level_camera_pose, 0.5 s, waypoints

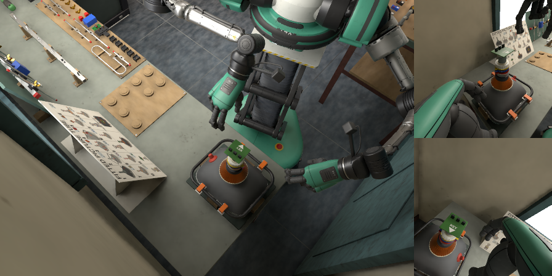R 59 798 462, 5 100 -6, -67 -1 -74, 60, tips 15 9 125, 23 84 126, 6 84 126, -10 40 66, -22 39 59. L 271 885 338, -21 88 43, 89 0 45, 62, tips 15 -8 124, 24 -85 126, 6 -85 125, -10 -41 66, -21 -39 60. Base. Camera 1152, 0 90 44, 100 0 0
R515700365505600494433499426060t500500500i500500500m500500500r500500500l500500500 L568721335479588543589500545062t500500500i500500500m500500500r500500500l500500500 B500500500

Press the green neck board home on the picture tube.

R512699383510599490432500426060 L568721335478587544589500545062i500499500
